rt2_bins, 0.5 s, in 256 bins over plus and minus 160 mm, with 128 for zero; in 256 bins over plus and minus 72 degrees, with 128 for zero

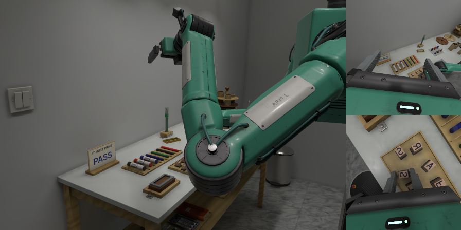R 507 -158 882, 28 36 -89, 78 -63 -1, 32. L 555 80 1336, 62 -68 -39, -76 -65 -6, 110. Camera 263 947 1377, 29 -93 -24, -95 -30 1

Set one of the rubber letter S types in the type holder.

0 128 128 139 128 128 128 219 128 128 128 128 128 128 0
